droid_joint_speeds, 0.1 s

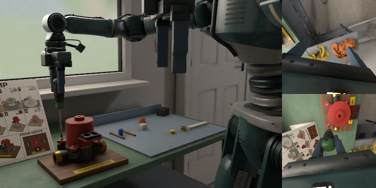R joints 79 22 -75 54 75 -92 -8, 607 -189 254, 0 0 -100, -62 78 0, 31. L joints 102 72 -90 127 100 -97 56, 345 282 365, 0 0 -100, 0 100 0, 110. Torso joints 493. Base. Camera 451 739 393, -12 -98 -17, -99 13 0

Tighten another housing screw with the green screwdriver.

[-0.09, 0.00, 0.18, 0.08, -0.21, -0.10, 2.28, 0.80, 0.00, 0.01, 0.00, 0.00, 0.00, 0.00, -0.01, 0.00, 0.000, 0.000, 0.000, 0.00]
